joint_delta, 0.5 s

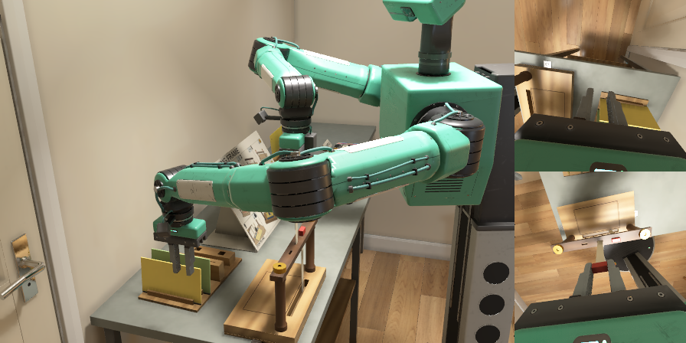R joints 107 0 -90 103 -73 85 121, 391 139 350, 0 0 -100, -30 -95 0, 25. L joints 93 40 -106 87 93 -76 -62, 655 243 179, 0 0 -100, 94 -33 0, 24. Torso joints 685. Base. Camera 424 1290 802, 5 -94 -35, -100 -4 -3

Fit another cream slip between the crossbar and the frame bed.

R431493426512423435511475 B500500500
